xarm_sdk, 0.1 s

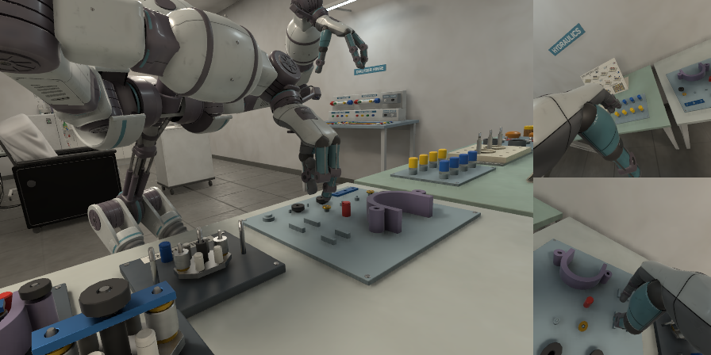R 685 -128 73, 1 0 -100, 84 -54 1, 14, tips 22 34 153, 23 82 155, 9 55 93. L 539 380 347, 0 0 -100, -100 0 0, 119, tips 22 14 152, 30 -130 154, 6 -130 154. Camera 941 -677 241, -55 80 -23, 83 55 -7
right.set_servo_cartesian([685.3, -127.7, 73.3, 179.5, -0.1, 57.3])
right.set_gripper_position(98)
right.move_thumb(21.6, 34.2, 153.0)
right.move_index(23.1, 82.0, 155.0)
right.move_middle(8.6, 54.6, 92.8)
left.set_servo_cartesian([538.8, 380.1, 347.2, -180.0, 0.2, -90.0])
left.set_gripper_position(850)
left.move_thumb(21.5, 13.6, 151.9)
left.move_index(29.9, -129.6, 153.6)
left.move_middle(5.8, -130.1, 154.5)

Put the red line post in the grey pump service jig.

right.set_servo_cartesian([708.6, -87.5, 72.3, 179.6, -0.1, 56.1])
right.set_gripper_position(95)
right.move_thumb(21.9, 34.5, 152.9)
right.move_index(23.1, 81.7, 154.9)
right.move_middle(8.6, 54.6, 93.0)
left.set_servo_cartesian([539.0, 380.1, 347.1, -179.9, 0.1, -90.0])
